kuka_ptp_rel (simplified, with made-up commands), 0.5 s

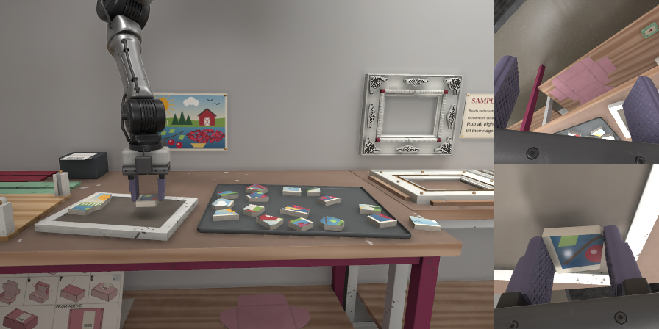R joints 27 62 -101 105 25 -44 24, 187 -355 65, 0 0 -100, -80 60 0, 46. L joints 48 -2 -61 69 40 -96 56, 525 -64 276, 0 0 -100, 0 -100 0, 94. Torso joints 678. Base. Camera 530 309 292, -68 -70 -21, -71 70 1

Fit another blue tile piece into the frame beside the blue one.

R: PTP_REL {A1 9.34, A2 -0.35, A3 1.30, A4 -15.41, A5 26.39, A6 6.77, A7 -15.95}
R: GRIP(44.0)
